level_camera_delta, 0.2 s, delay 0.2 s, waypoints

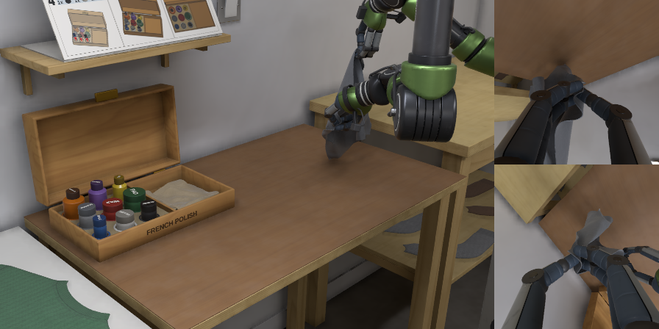R 310 381 1686, -17 94 30, 21 33 -92, 0, tips 0 -4 141, 12 4 143, -12 8 145. L 246 542 1571, -19 73 66, -98 -22 -5, 0, tips 0 8 144, 12 0 145, -12 -1 146. Base. Camera 1527, 0 39 92, 100 -1 0

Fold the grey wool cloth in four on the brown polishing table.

R497511507498484501500t500518489i500487493m500482490 L461473491483524510501t500474484i500519489m500520488 B500500500
